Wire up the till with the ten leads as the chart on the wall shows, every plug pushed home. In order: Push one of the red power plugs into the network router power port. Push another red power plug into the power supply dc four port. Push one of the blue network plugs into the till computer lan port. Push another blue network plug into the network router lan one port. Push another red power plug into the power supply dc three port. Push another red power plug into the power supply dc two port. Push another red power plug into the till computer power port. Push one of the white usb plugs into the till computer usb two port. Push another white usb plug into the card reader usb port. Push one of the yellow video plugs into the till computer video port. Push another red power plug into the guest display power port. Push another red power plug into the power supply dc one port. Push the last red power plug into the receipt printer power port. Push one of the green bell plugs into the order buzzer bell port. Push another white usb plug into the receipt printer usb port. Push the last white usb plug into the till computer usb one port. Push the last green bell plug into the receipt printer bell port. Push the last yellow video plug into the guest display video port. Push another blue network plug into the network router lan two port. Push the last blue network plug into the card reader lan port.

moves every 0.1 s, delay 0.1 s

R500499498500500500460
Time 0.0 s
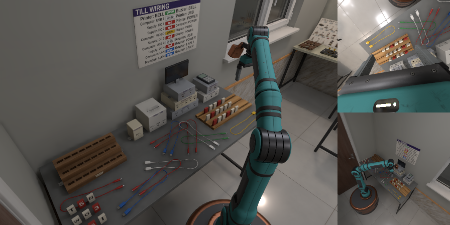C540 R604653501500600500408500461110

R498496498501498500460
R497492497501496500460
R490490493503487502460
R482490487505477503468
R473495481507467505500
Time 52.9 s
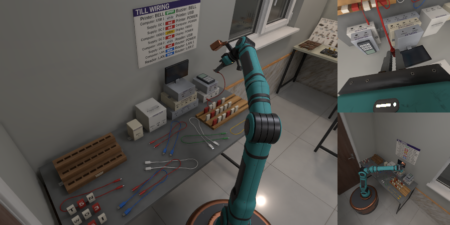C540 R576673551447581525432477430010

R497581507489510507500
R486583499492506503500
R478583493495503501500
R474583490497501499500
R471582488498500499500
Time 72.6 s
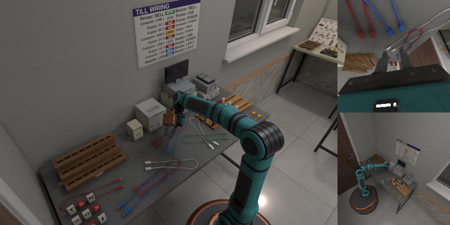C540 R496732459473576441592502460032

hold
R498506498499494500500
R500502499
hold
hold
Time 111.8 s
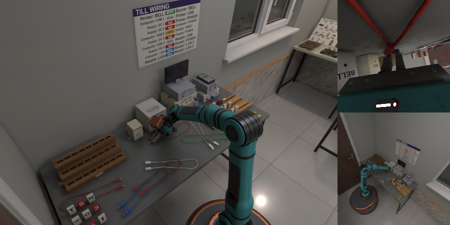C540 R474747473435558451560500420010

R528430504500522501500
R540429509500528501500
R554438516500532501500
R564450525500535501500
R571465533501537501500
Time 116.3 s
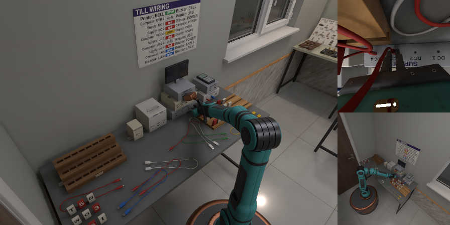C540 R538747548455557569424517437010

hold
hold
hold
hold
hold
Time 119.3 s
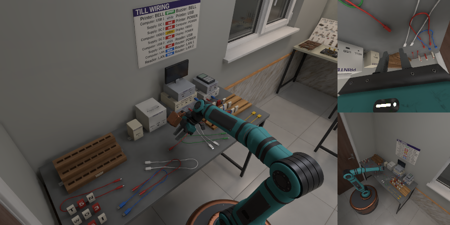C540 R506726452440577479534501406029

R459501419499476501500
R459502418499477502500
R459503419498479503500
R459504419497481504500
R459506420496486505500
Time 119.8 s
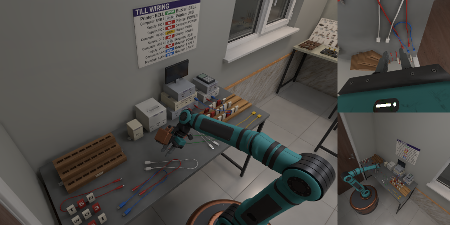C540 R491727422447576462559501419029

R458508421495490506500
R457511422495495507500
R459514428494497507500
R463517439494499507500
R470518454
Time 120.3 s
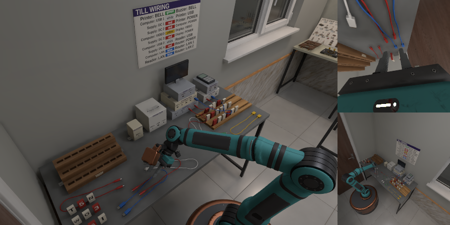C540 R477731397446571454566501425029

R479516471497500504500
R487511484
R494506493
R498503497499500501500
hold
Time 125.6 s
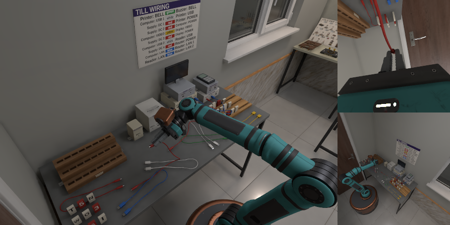C540 R484677409430540441564501424010

R524416534493499508500
R525417536493499509500
R526419538493499509500
R526420541493500509500
R527422544493500509500
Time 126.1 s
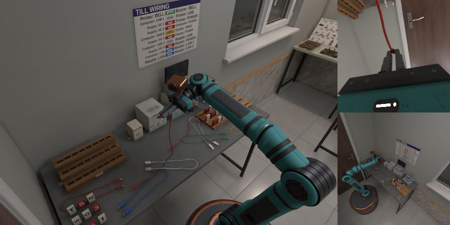C540 R492649421427528438565500424010

R528424548493500509500
R529427551493500509500
R530431556493504509500
R532437560493508509500
R534446566494515508500
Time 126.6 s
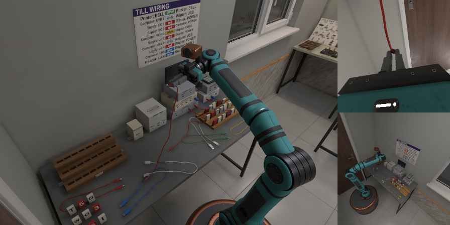C540 R504619443422514438562500422010

R536457571496522507500
R538477575498528505500
R538497577500533502500
R536522573501537498500
R532542568501539494500
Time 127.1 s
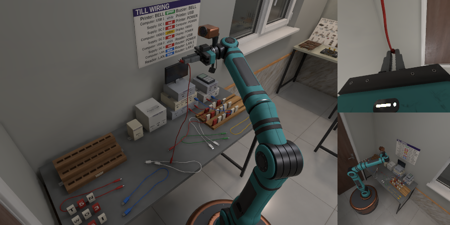C540 R516610467407508463537501407010

R528559559501540491500
R525570553500540489500
R522577547500540487500
R520582542499540487500
R518585538497539487500
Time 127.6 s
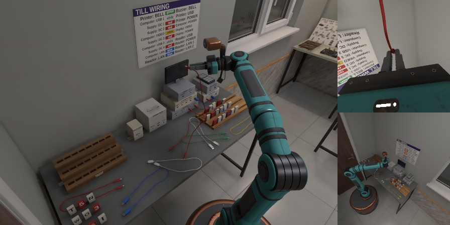C540 R526636490403520516483499401010

R517586535496537488500
R516588533495535488500
R515589531495533489500
R514590529494531489500
R513589528494528490500
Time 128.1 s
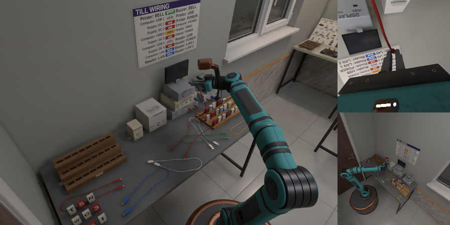C540 R531665502421533551446499416010

R512590527493524491500
R510590527493520492500
R509591526493514493500
R507590526494508494500
R506590526494504494500
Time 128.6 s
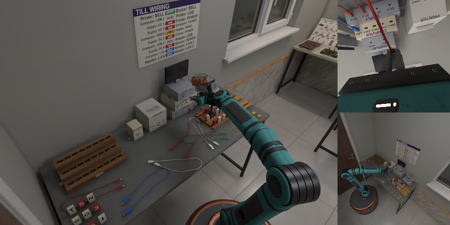C540 R535702514442547567424499435010

R504589527494502495500
R500587529495501495500
R496583530496500496500
R491573532497500497500
R487561531
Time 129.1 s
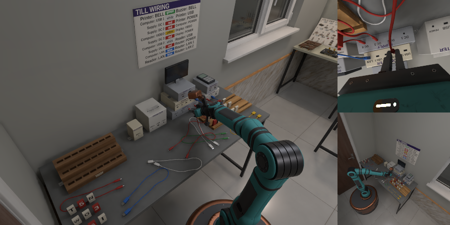C540 R535734525446554564424500436010

R485543528
R485528523499500499500
R489514515
hold
hold
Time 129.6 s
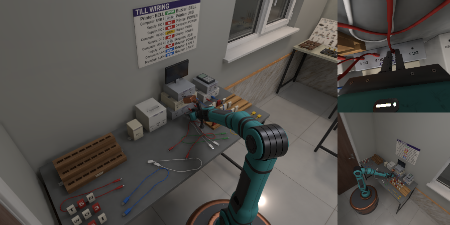C540 R530746534446556563424500436010

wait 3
R500499499
hold
hold
R499499500
R498499502500500499500
R497499504
R496499505499500499500
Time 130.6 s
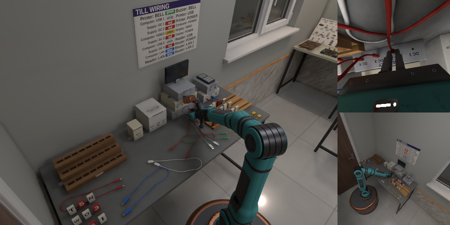C540 R529746534447556563424500436010

R495498506
R495498506
R495499505
R495499505
R495499505
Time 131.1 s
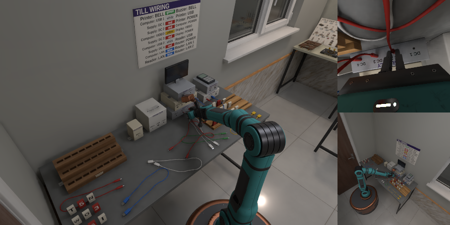C540 R528746537447557563424500436010

R494499506
R493499507
R493499508
R492499509
R491499510
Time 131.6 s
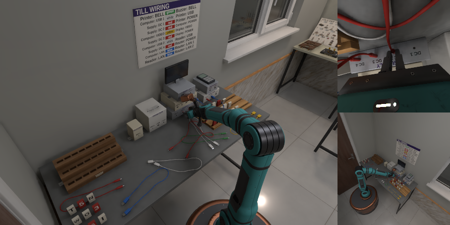C540 R526746538447558562424500436010

R500499499500500500500
R500499499501500501500
hold
hold
hold
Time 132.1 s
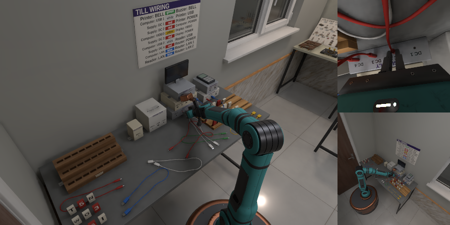C540 R526746538447558562424499436010

hold
R499499500501500500512
hold
hold
R500498499
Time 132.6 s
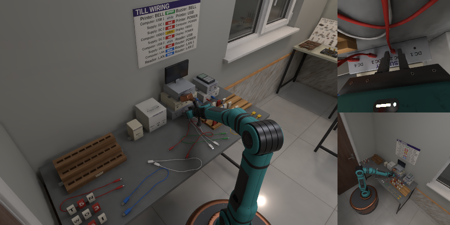C540 R526747539447557563423500436022

R501497498
R504492494
R508486488500500500508
R512474473500492500500
R515465456499481498500
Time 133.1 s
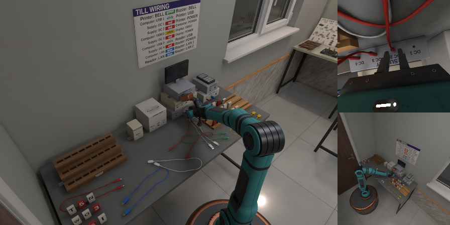C540 R527744537447557563424500436030

R515461440498470497500
R513461428498462496500
R510466422497458495500
R507470418497455495500
R504476417498454494500
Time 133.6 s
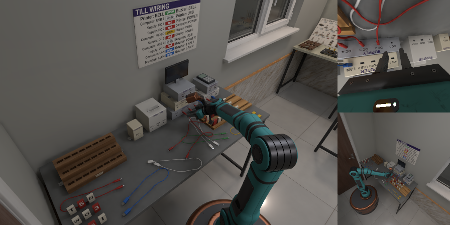C540 R532731514429560537455502411030

R503480417498454495500
R501485418498454495500
R500489420499454495500
R498493422499454494500
R497498425500454494500
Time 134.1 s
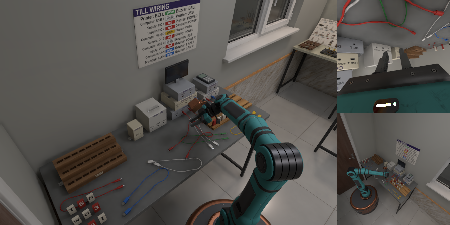C540 R533725481426567489518502402030

R495502428500454495500
R495507433501453495500
R493513439501453496500
R492518445502454496500
R491523456502457496500
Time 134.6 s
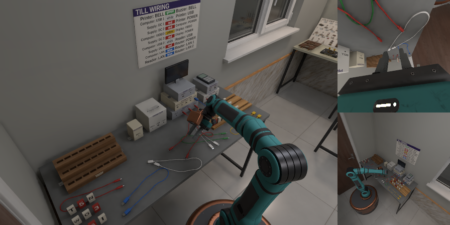C540 R531727458446572455565502424030

R491524467502462497500
R493523480502470498500
R494519490501478499500
R497512496501486499500
R498506498
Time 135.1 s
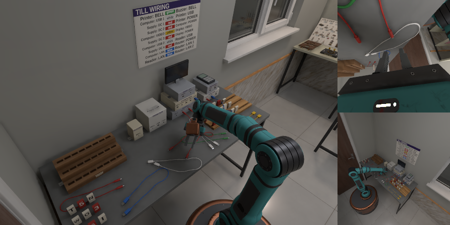C540 R528736448473575439592501460030

hold
hold
hold
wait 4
R500504499
R500509498499500501500
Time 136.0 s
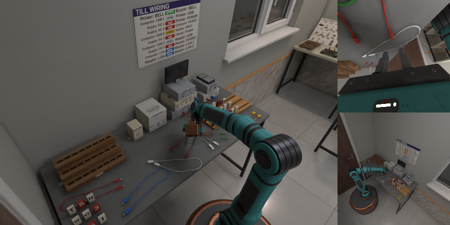C540 R527737448475575439593500463030

R499517496497500501500
R498524494496500502500
R498528493495500501500
R498528494
R499525496498499501500
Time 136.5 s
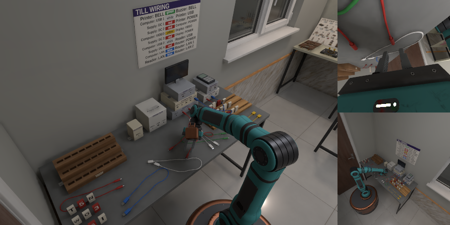C540 R527744446474572436593500463030

R500521498
R500516499
R500511499500500500500
R500506499
hold
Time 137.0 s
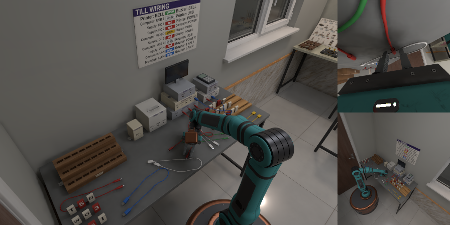C540 R527752446474571434593500463030

hold
R501499499500500500470
hold
hold
R500499500
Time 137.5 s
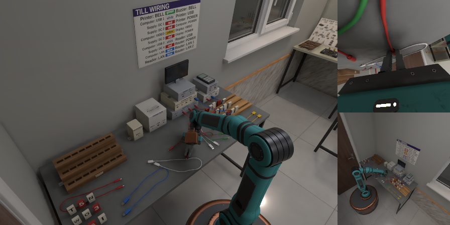C540 R527752446474571434593500463010

hold
hold
hold
R501489500500501500500
R501476502500503500500
R501456508500508500500
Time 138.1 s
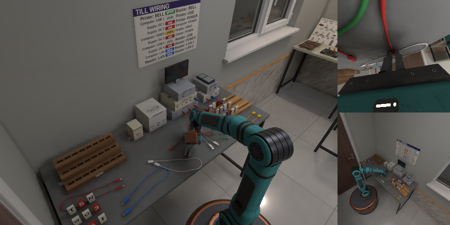C540 R527752446474571434593500463010

R502438515500515501500
R503426523499523501500
R504420530499529501500
R505421538499534501500
R506424543499537501500
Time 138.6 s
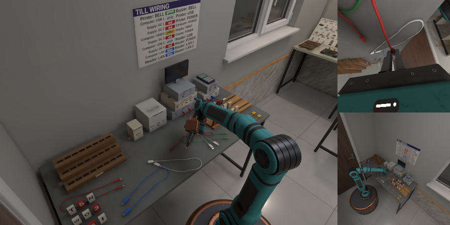C540 R527728454459570442581500442010

R508432549500540501500
R509441553500541501500
R510453558501541500500
R511464561501541500500
R511477563501541499500
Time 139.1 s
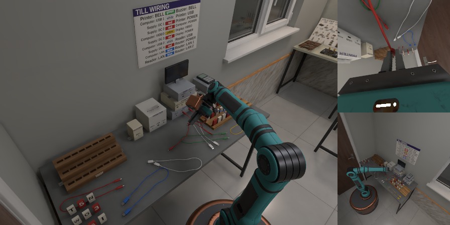C540 R530705473436570469543499410010

R510487563501541498500
R507499562501541497500
R503508559501541496500
R500520555501542495500
R498530552500542495500
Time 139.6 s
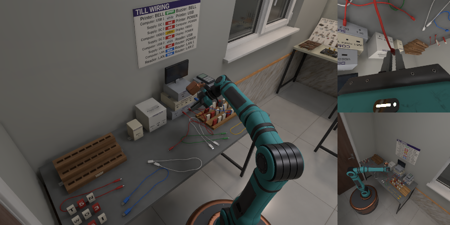C540 R532702496432573505492499400010

R499540552500541494500
R501546553499541494500
R501551557498539495500
R498551559498537496500
R493543554499530497500
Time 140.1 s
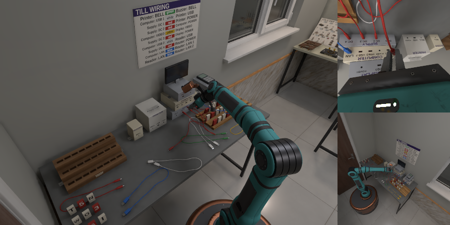C540 R532718516448578535443499418010

R489533544500522497500
R488521531500514498500
R489512521501509499500
R492506512
R495503506
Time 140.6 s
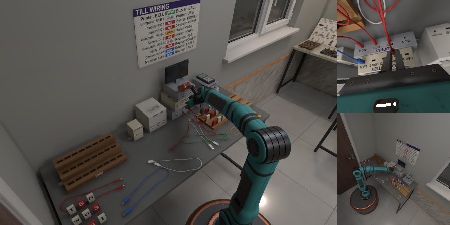C540 R528728531461580545424500435010

hold
hold
hold
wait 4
R500498500501500501500
R498498502504500503500
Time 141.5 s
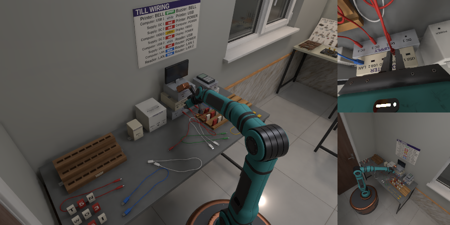C540 R527729532461580546423500436010

R497498503505500504500
R496499504
R496499505
R496499505
R495499505501500501500
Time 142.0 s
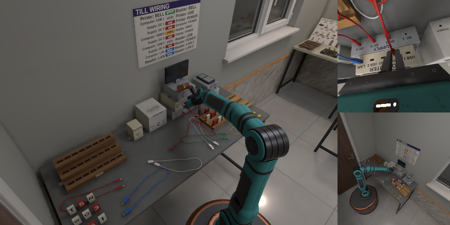C540 R526729534458576550423500436010

R495498505
R495498505
R495499506
R495498507
R494499507
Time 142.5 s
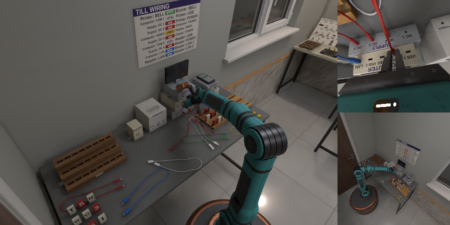C540 R525729536458576550423500436010

R493499508
R492499509
R493499508
hold
R500499499500500500500
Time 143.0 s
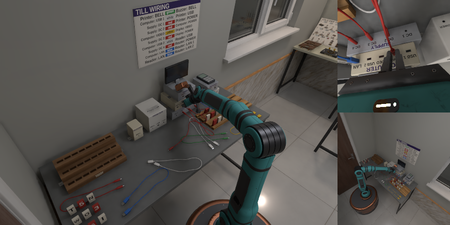C540 R524729537459577549423499436010

R500499500501500501500
hold
hold
hold
hold
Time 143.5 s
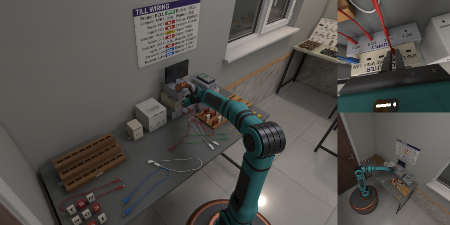C540 R524729537458577549424499436010

R500498499500500500500
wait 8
R500499499500500500512
hold
hold
hold
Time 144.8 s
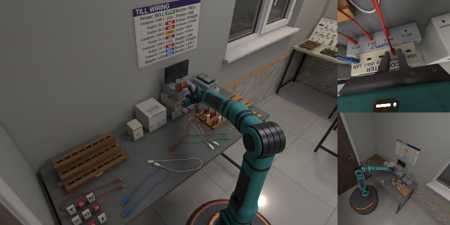C540 R524729537458577549423499436022

R503495496501500500500
R507488491502500501500
R508482479502501501513
R504480462
R496483444501500500500
R485489429
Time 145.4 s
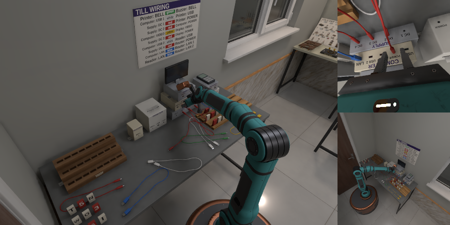C540 R526725530458576550423500436035

R477495420500497500500
R472500416500495500500
R469503415500493500500
R468505414500492500500
R467506414500491500500
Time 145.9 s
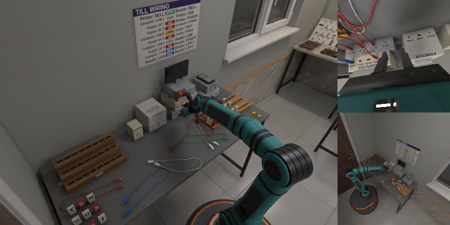C540 R517724501456575549426500433035

R466506414500490501500
R465507415500489501500
R465508415500489501500
R464509415500488501500
R464510415500488501500
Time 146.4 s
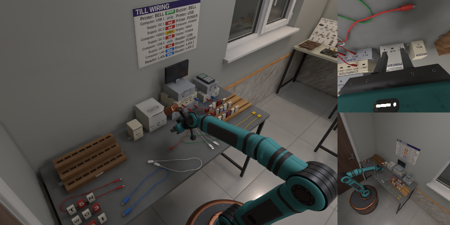C540 R504727469450575544435501424035

R463512415500487501500
R462514416500486501500
R464517424500485501500
R467519437500486501500
R474520455500488501500
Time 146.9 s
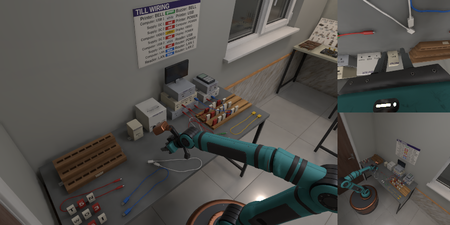C540 R491732438443574536448502414035

R481517474500491501500
R489512487
hold
hold
hold
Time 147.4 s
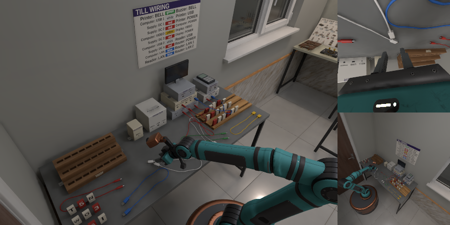C540 R485737430439573531457502410035

hold
hold
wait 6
R499500499
hold
hold
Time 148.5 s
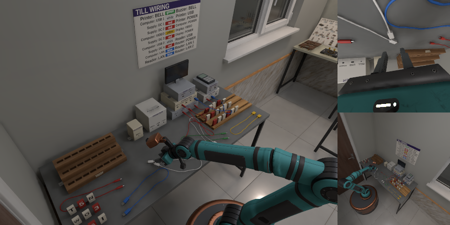C540 R485737430439573530457501410035

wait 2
R500503500
R499508500499499500500
R498516502
R496523503498498499500
R496528503
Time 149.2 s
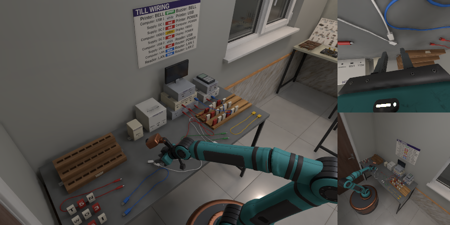C540 R484740430439573529457501409035

R497528503499498499500
R499524501
R500520500
R500515499
R500510499
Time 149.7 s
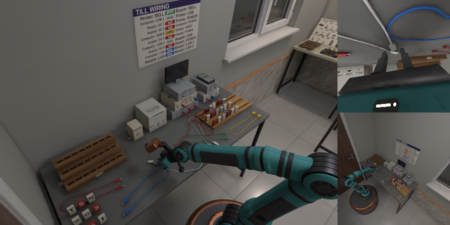C540 R483749431439574527459500409035

R500505499
hold
hold
hold
R501499499500500500465
